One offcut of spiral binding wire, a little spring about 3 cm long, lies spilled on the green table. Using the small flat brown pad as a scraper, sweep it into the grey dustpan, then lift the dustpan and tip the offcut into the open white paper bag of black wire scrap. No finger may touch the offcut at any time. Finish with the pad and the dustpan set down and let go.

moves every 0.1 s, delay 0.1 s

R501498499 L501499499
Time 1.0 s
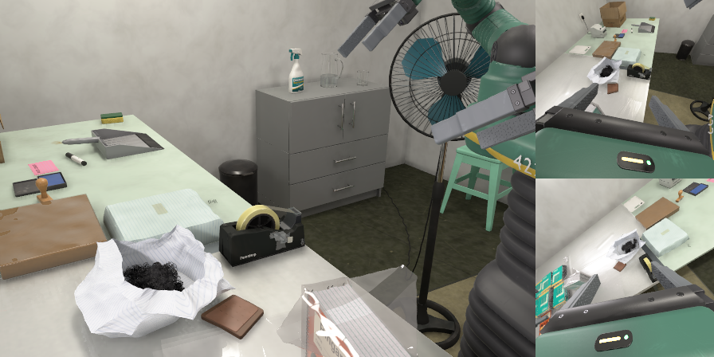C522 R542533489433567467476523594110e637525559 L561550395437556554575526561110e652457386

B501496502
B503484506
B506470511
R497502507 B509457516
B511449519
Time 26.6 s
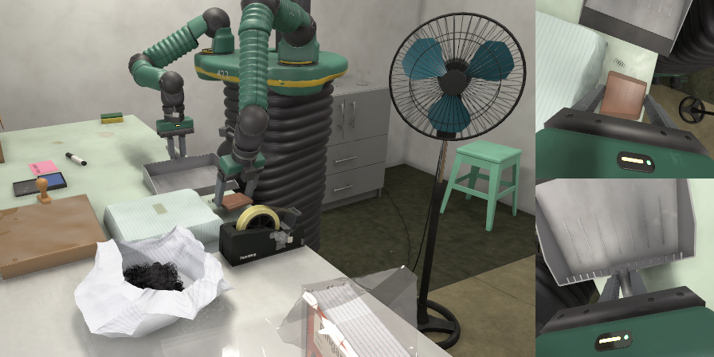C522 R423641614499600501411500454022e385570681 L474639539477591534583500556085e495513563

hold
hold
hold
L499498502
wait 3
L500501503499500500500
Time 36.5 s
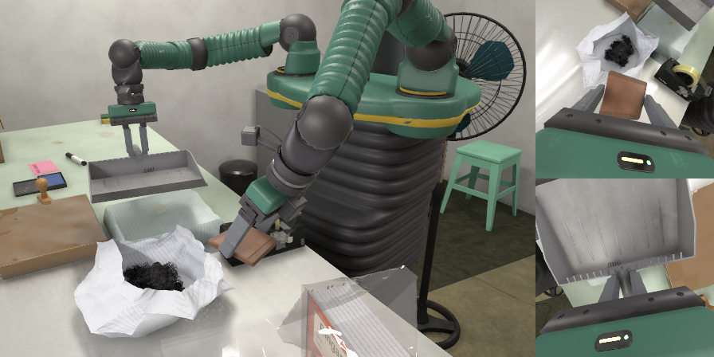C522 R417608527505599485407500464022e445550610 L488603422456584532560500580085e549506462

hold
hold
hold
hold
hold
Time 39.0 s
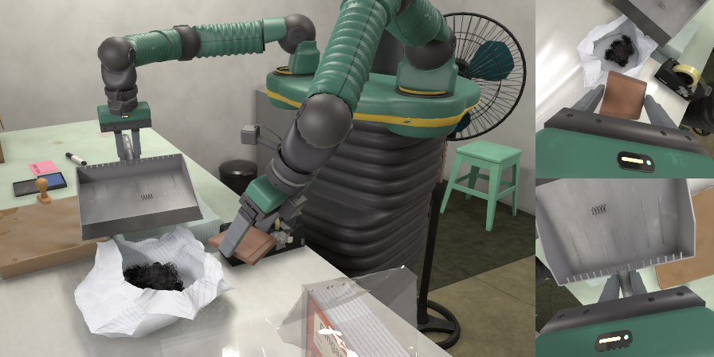C522 R416603512495599516406501465022e443538577 L488603423456584532559500580085e550506461

R504483494508500503500e506480472
R504479492509500504500e509477467
R504477491510500505500e512479464
R505478492510500504500e515481465
R505483494507499503500e513485471
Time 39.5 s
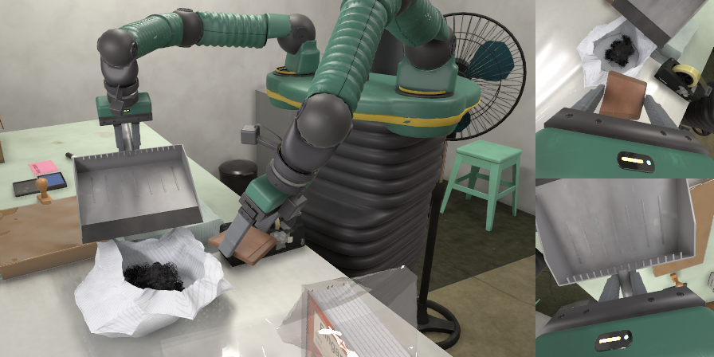C522 R418594508488594533406500465022e447527563 L488603422456584532559500580085e550505461

R503487496504500502500e509493481
R502492499501500501500e504496489
Re501499496
hold
hold
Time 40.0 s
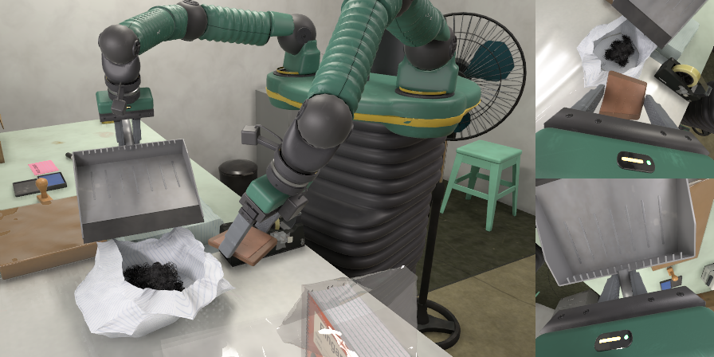C522 R419591506485591539406500465022e451522555 L488603422456584532559500580085e550506461

hold
R501497501500500500500
R500498504499500500500
R498501510498499499500e497493510
R495504521495499498500e491489526
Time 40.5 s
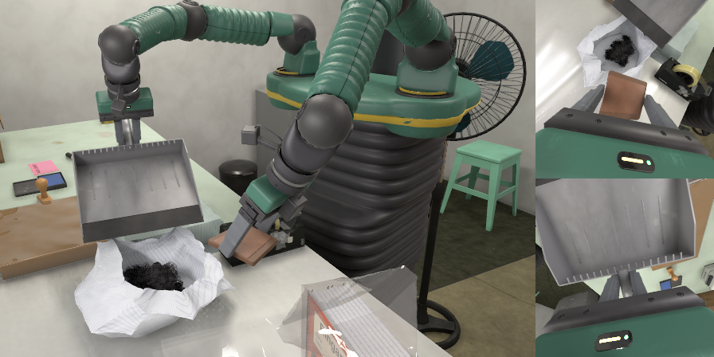C522 R418591507485591539407500464022e451522556 L488603422456584532559500580085e550506461

R492506534493498497500e485493542
R488509546491498496500
R485512554489497495500
R484513557488497494500 L502499503
R484513558489497494500 L506502505
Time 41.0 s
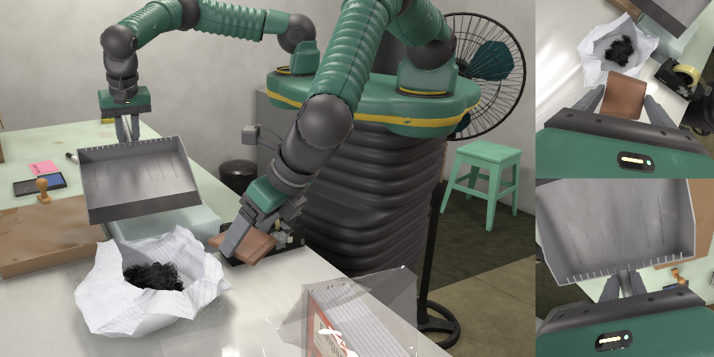C522 R411597528490597524409500459022e444519582 L488603422456584532560500580085e550506461

R484513557490497495500 L511507508499499499500
R485513557490497496500e510516560 L517512511499498499500
R485513557491497496500 L523517515499497498500
R485513558493497497500 L528520517499497498500
R485514558496496498500 L530522519499497498500
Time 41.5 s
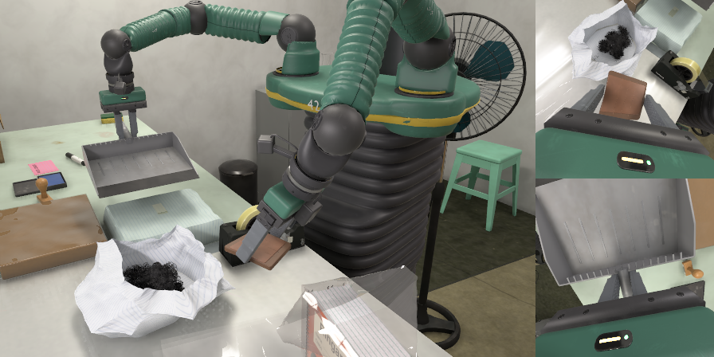C522 R402605559498600506412501453022e447524616 L496610428457585529557500582085e551501462

R485515557498496499500 L530523519499497498500
R485515557498496500500 L529523519499497497500
R485515558498496500500 L529523519499497497500
R486517556498496499500 L526524517499497498500
R487519551499497499500 L520525515499497499500
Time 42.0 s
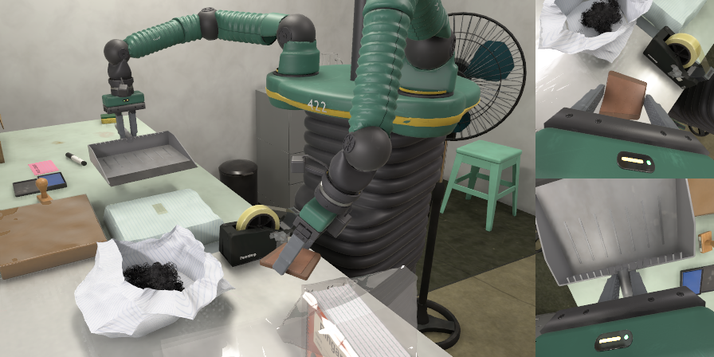C522 R392615590500600502416501446022e455530633 L511623439459588525552500586085e556497462

R489523542499497500500 L514527510499498499500
R491529532e502523502 L507528506
R495532521500499500500e499525497 L502527503
R498533512500499500500 L499525503
R500529506 L499520502
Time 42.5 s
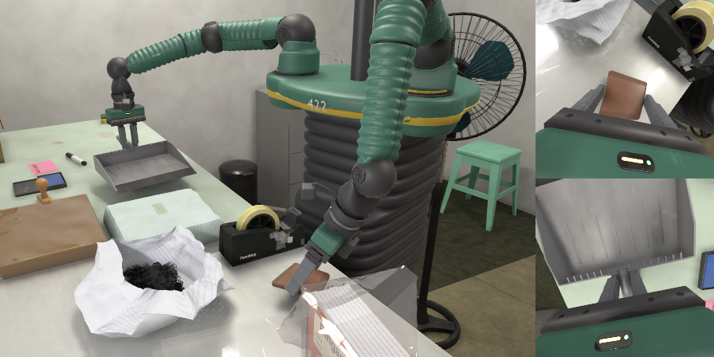C522 R387631609501600501418501443022e457540636 L514638443459588523550500587085e558505457

R501522502 L500515501
R502513501 L500508501
R502506500 L501504501
R502501500 L501501500
hold
